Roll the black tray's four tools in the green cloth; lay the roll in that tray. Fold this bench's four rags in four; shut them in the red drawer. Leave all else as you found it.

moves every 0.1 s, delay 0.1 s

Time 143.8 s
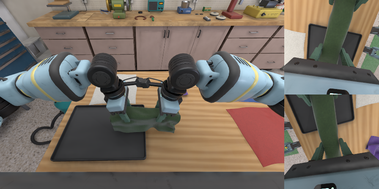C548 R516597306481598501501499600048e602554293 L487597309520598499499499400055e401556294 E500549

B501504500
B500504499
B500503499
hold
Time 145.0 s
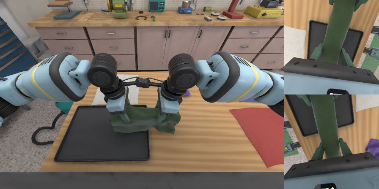C548 R516597306481598501501499600048e602554293 L487597309520598499499499400055e401556294 E500549

B500506500
B501507500
B501508500
B501508500
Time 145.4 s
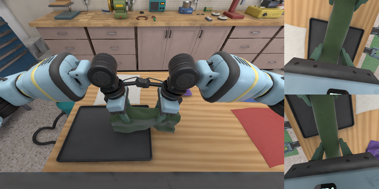C548 R516597306481598501501499600048e602554293 L487597309520598499499499400055e401556294 E500549

B501508500
B501509500
B501510499
B502510499
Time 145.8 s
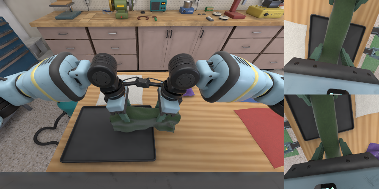C548 R516597306481598501501499600048e602554293 L487597309520598499499499400055e401556294 E500549

B502510500
B501510501
B501510500
B501511500
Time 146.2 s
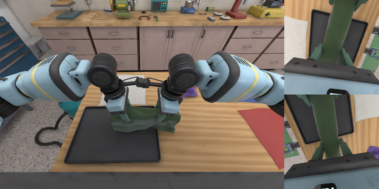C548 R516597306481598501501499600048e602554293 L487597309520598499499499400055e401556294 E500549

B501511500
B502511500
B502511500
B501510500
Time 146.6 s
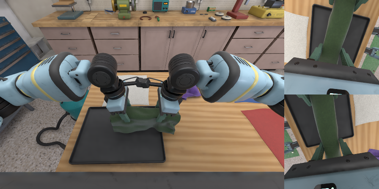C548 R516597306481598501501499600048e602554293 L487597309520598499499499400055e401556294 E500549

B501510500
B501510500
B501510500
B501509500
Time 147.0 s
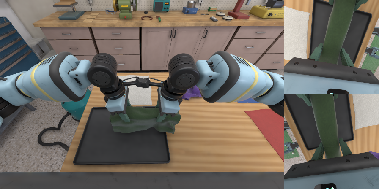C548 R516597306481598501501499600048e602554293 L487597309520598499499499400055e401556294 E500549

B501508500
B501508500
B501507499
B501506499
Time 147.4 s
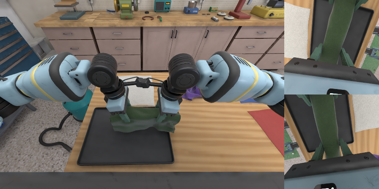C548 R516597306481598501501499600048e602554293 L487597309520598499499499400055e401556294 E500549

B501506500
B501505501
B501504500
B500504500
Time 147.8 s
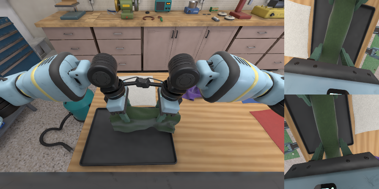C548 R516597306481598501501499600048e603554293 L487597309520598499499499400055e401556294 E500549

hold
B500502500
hold
hold
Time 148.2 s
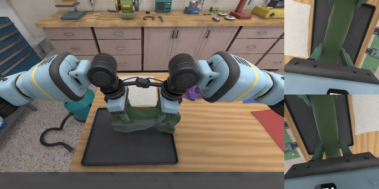C548 R516597306481598501501499600048e602554293 L487597309520598499499500400055e401556294 E500549

B501502500
B501505500
B501507500
B501508500
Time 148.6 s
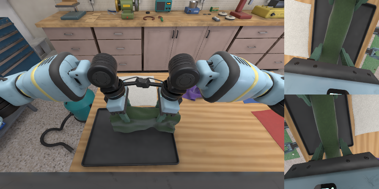C548 R516597306481598501501499600048e602554293 L487597309520598499499499400055e401556294 E500549

B501509500
B501510500
B501510500
B501509500
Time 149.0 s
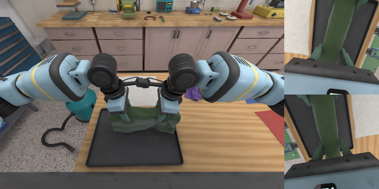C548 R516597306481598501501499600048e602554293 L487597309520598499499499400055e401556294 E500549

B501508500
B501506500
B501504500
hold
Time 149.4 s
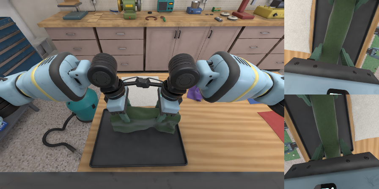C548 R516597306481598501501499600048e603554293 L487597309520598499499499400055e401556294 E500549

hold
hold
R500500500500500500500 L500500500500500500500
R500500500500500500505
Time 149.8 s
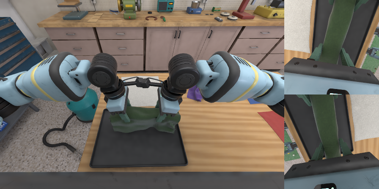C548 R516597306481598501501499600047e602554293 L487597309520598499498499400055e401556294 E500549

hold
hold
R500500499500499500505
R500500500500500500505
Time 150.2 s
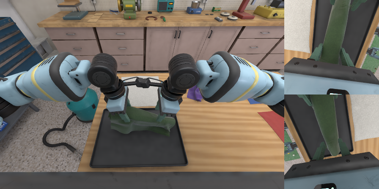C548 R516597306481598501501499600041e602554293 L487598309520598499499499400055e401556294 E500549

R500500500500500500505
R500500500500500500505
R500500500500500500505
R500500500500500500505
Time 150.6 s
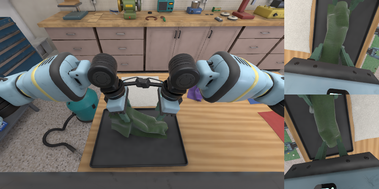C548 R516597306481598501501499600031e602554293 L487598309520598499499499400055e401556294 E500549

R500500500500500500505 L500500500
R500500500500500500505
R500500500500500500505
R500500500500500500505
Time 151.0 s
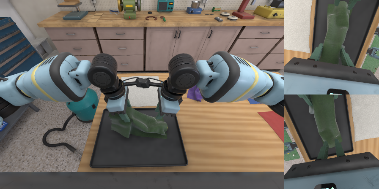C548 R516597306481598501501499600021e602554293 L487598309520598499499499400055e401556294 E500549

R500500500500500500505
R500500500500500500505
R500500500500500500505
R500500500500500500505
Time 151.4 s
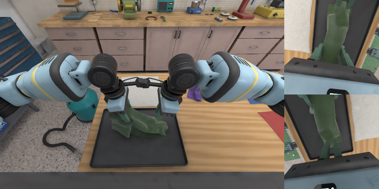C548 R516597306481598501501499600011e602554293 L487598309520598499499499400055e401556294 E500549

R500500500500500500505
R500500500500500500505
R500500500500500500505
R500500500500500500505
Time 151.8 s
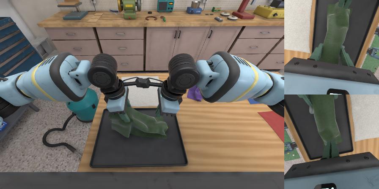C548 R516597306481598501501499600001e602554293 L487598309520598499499499400055e401556294 E500549

R500500500500500500490
R501500498500500500509 L500501500
R502502495 L499505500
R503504492500500500514 L498509501
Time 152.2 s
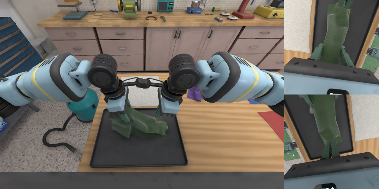C548 R517597305481598501501499600008e603554293 L487599309520598499499499400055e401557294 E500549

R503506490 L498513501
R504507489500500500509 L498514502
R505508489 L497515502
R506507489500500500505 L497516502
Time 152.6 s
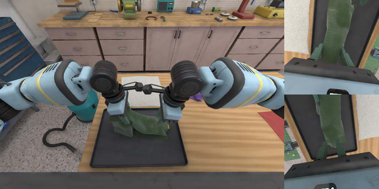C548 R518600301481598501501499600028e605556291 L485605310521598499499499400055e400560293 E500549

R506507491 L496516502
R505507493500500498504 L496515503
R506508494500500497500 L495516504
R506508494500500496500 L494516505
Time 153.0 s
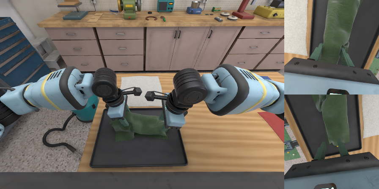C548 R521604297483598501501499600037e607558290 L484612312521598499498499400055e398563291 E500549

R507508495500500495500 L494515505
R506506496500500496503 L494512504
R504504497500500497500 L495510503
R503504497500500497500 L497507502
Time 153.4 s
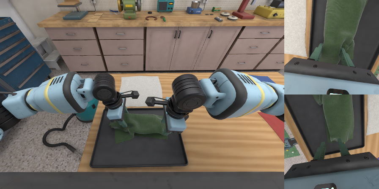C548 R523606295489599501501499600040e607558290 L481618313521598499498499400055e397566289 E500549

hold
hold
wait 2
L500501501
L500503501
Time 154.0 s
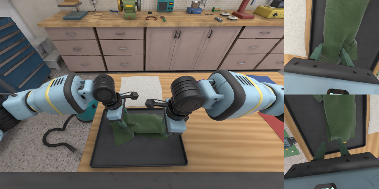C548 R524607295490600501500499600040e606558290 L481618314521598499499499400055e397566289 E500549

L500504500
L500504499
L500504499
L500500500
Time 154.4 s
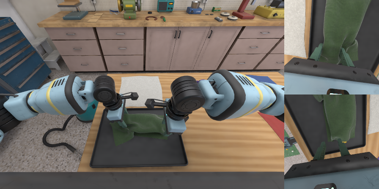C548 R524607295490599501500499600040e606558290 L481620314521598499499499400055e397567289 E500549

L500499500
hold
hold
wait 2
L500500500500500500515
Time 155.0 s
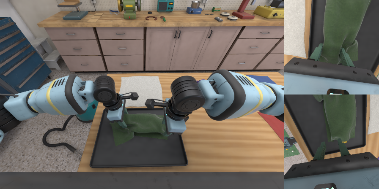C548 R524607295490599501500499600040e606558290 L481619314520598499499499400055e397567289 E500549

hold
hold
hold
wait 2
L499493500
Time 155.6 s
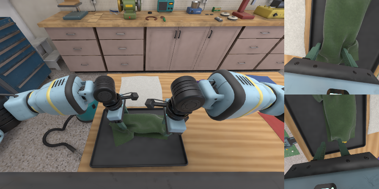C548 R524607295490599501500499600040e606558290 L481619314520598499499499400070e397567289 E500549

L498485499
L498480499
L498480499
L497484498
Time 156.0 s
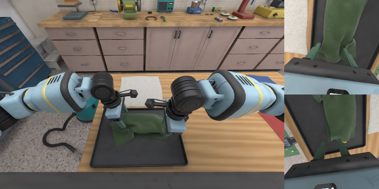C548 R524607295490599501500499600040e606558290 L480613313520598499499500400070e396564289 E500549

L497490497500500501495
L496496492500500503500
L495500486500500504487
L494503480500500506500
